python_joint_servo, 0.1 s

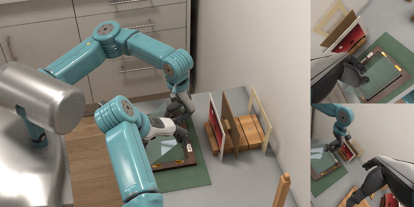R joints 145 34 -74 118 -83 97 -104, 446 -86 266, 0 0 -100, 98 19 0, 96, tips 15 -12 123, 21 106 124, 4 106 125. L joints 120 32 -86 92 99 -100 58, 527 137 101, -58 4 -81, -81 4 58, 12, tips 16 -34 125, 23 -60 126, 5 -61 125. Torso joints 120. Base. Camera 306 -767 1176, 13 67 -73, 97 -24 -4
right.servo_j([2.524, 0.595, -1.299, 2.059, -1.441, 1.695, -1.815])
right.gripper.move(0.096)
right.move_thumb(0.015, -0.012, 0.123)
right.move_index(0.021, 0.106, 0.124)
right.move_middle(0.004, 0.106, 0.125)
left.servo_j([2.096, 0.552, -1.495, 1.602, 1.723, -1.742, 1.013])
left.gripper.move(0.012)
left.move_thumb(0.016, -0.034, 0.125)
left.move_index(0.023, -0.060, 0.126)
left.move_middle(0.005, -0.061, 0.125)
torso.move(0.120)
base.move(0.000, 0.000, 0.000)

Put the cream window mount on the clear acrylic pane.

left.servo_j([2.075, 0.570, -1.497, 1.629, 1.661, -1.683, 0.997])
left.gripper.move(0.022)
left.move_thumb(0.016, -0.029, 0.125)
left.move_index(0.022, -0.065, 0.125)
left.move_middle(0.005, -0.065, 0.125)
